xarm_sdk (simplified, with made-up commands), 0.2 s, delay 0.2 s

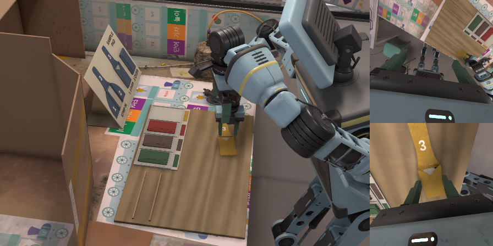R 277 -361 827, 0 1 -100, -100 10 1, 51. L 433 69 1325, 0 0 -100, 0 -100 0, 110. Base. Camera 735 1190 2251, -14 -75 -65, -99 16 3
right.set_servo_cartesian([277.3, -361.3, 826.8, 179.7, 0.5, -95.6])
right.set_gripper_position(392)
left.set_servo_cartesian([433.3, 68.5, 1325.4, 179.9, 0.0, 0.2])
left.set_gripper_position(850)
base.move(0.0, 0.0, 0.0)

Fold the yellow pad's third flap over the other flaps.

right.set_servo_cartesian([271.6, -434.2, 825.7, 180.1, 0.6, -95.6])
left.set_servo_cartesian([433.0, 68.6, 1325.5, 180.0, 0.0, 0.2])
base.move(-0.1, 0.0, 0.0)
